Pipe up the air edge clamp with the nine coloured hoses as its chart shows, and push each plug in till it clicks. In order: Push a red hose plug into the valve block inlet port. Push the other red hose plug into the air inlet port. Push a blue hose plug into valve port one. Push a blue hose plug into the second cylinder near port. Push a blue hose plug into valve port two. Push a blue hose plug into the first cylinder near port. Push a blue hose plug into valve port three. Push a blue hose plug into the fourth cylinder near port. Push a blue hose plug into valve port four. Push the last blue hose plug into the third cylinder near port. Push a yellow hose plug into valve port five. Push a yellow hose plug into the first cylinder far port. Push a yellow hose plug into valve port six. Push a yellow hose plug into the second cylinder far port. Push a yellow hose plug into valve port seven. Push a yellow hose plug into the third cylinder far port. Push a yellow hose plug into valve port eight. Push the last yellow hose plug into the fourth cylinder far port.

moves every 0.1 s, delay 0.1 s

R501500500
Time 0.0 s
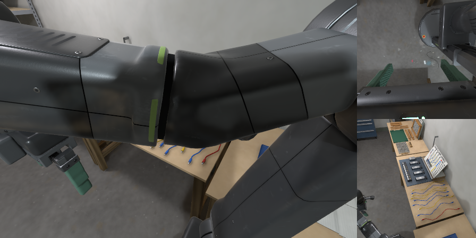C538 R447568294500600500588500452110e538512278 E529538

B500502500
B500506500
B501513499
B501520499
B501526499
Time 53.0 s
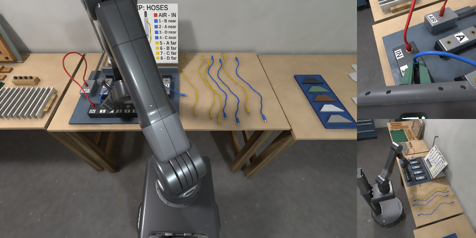C555 R407659380431568524533500594012e464528345 E500555

R501498499
hold
hold
R501499499500500500514
hold
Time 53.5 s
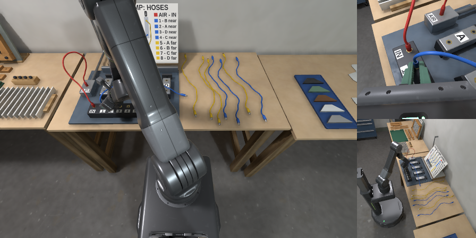C555 R407659380432570524533500594012e464528344 E500555

hold
hold
R501500499
hold
hold
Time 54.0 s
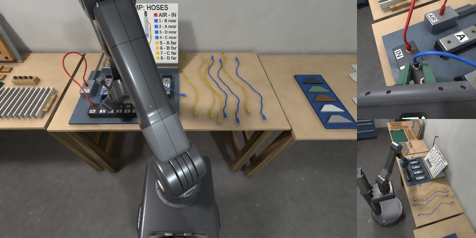C555 R407659380432570524533500594026e464528344 E500555

hold
R510490496
R520479493
R527469490500499498500
R530466489500498495500
R530474492501496491500
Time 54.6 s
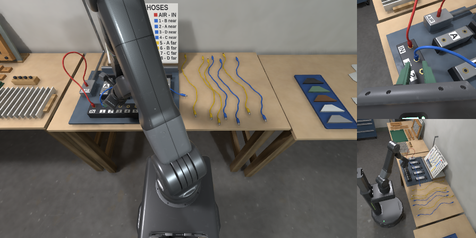C555 R417648376434572523531499595026e473518332 E500555

R528485496501495487500
R526493499500494485500
R525497500501494484500
R526499501501494483500
R527500501501494482500
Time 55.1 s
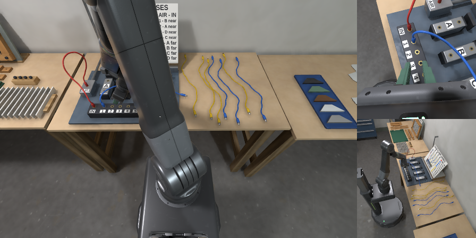C555 R433643376455588517518490598026e477512320 E500555

R528501502501493482500
R527501502501493482500
R528501502501493481500
R527501502502493481500
R527502502502493482500
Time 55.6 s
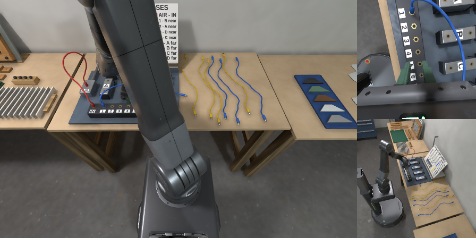C555 R446644376481597515502486599026e477512317 E500555

R527502502501493482500
R527502503501493482500
R527501503501493482500
R527501502501493482500
R527501502501493482500
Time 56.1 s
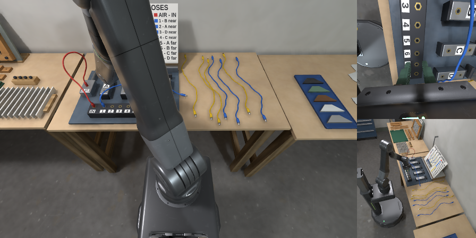C555 R462645378515598516482487598026e474513319 E500555

R527501503501493482500
R527500503501493482500
R527500503501493482500
R526499503501493482500
R524499503501493483500
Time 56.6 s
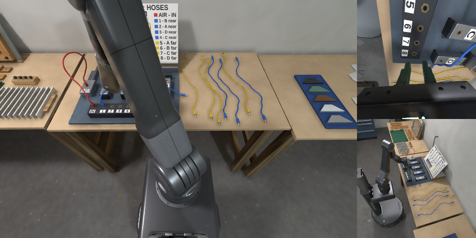C555 R474645380541589520468493594026e470516324 E500555

R522499502501494485500
R519499502501495488500
R515499501500496490500
R508499500
hold
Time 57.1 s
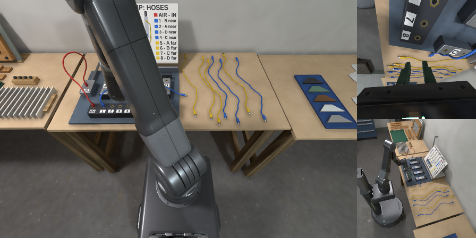C555 R483645381556579525459500591026e468518328 E500555

R501500500
hold
hold
hold
R509501507500503503500
R518503515499506507500
